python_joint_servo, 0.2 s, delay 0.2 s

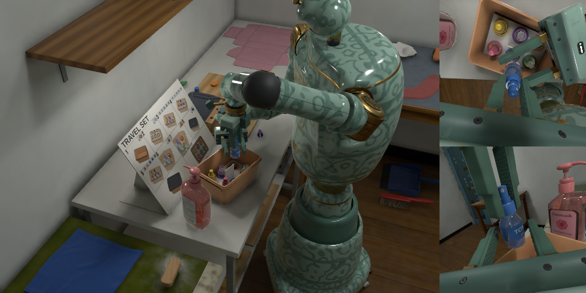R joints 10 14 -24 109 118 -74 128, 367 27 944, 1 100 0, 100 -1 0, 48. L joints 126 12 -120 116 -89 69 -148, 366 29 988, -1 1 -100, -65 -76 1, 22. Torso joints 321. Base. Camera 559 1159 1898, -10 -77 -63, -99 14 -2
right.servo_j([0.180, 0.247, -0.411, 1.898, 2.054, -1.300, 2.225])
right.gripper.move(0.048)
left.servo_j([2.208, 0.201, -2.086, 2.021, -1.561, 1.211, -2.590])
left.gripper.move(0.022)
torso.move(0.321)
base.move(0.000, 0.000, 0.000)

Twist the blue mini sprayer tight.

right.servo_j([0.146, 0.352, -0.314, 1.920, 2.209, -1.376, 2.212])
left.servo_j([2.206, 0.201, -2.088, 2.021, -1.563, 1.209, -2.588])
left.gripper.move(0.000)
